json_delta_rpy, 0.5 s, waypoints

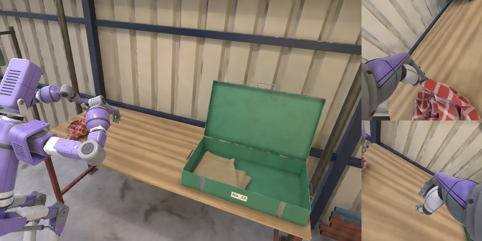R 465 -328 250, 9 10 -99, 100 -2 9, 28, tips 15 25 124, 21 69 125, 4 69 125, -13 70 122. L 621 24 157, 6 -1 -100, -86 50 -6, 0, tips 14 -57 119, 22 -47 125, 4 -49 125, -13 -47 122. Base. Camera -475 -1183 947, 81 34 -48, 41 -91 4

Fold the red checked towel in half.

{"right": {"position": {"x": -0.7, "y": 0.5, "z": 0.4}, "thumb": {"thumb_x": 0.1, "thumb_y": -0.2, "thumb_z": 0.0}, "index": {"index_x": 0.0, "index_y": -0.9, "index_z": 0.1}, "middle": {"middle_x": 0.0, "middle_y": 0.3, "middle_z": 0.0}, "ring": {"ring_x": 0.0, "ring_y": 0.1, "ring_z": 0.0}}, "left": {"position": {"x": -4.1, "y": 9.1, "z": 70.0}, "rotation": {"roll": 0.1, "pitch": -0.1, "yaw": 0.2}, "thumb": {"thumb_x": 7.0, "thumb_y": -27.0, "thumb_z": -18.8}, "index": {"index_x": -3.9, "index_y": 21.7, "index_z": -12.0}, "middle": {"middle_x": 1.4, "middle_y": 11.6, "middle_z": -6.9}, "ring": {"ring_x": 0.0, "ring_y": 0.1, "ring_z": 0.0}}, "base": {"forward": 0.5, "left": -0.3, "turn_left": 0.0}}
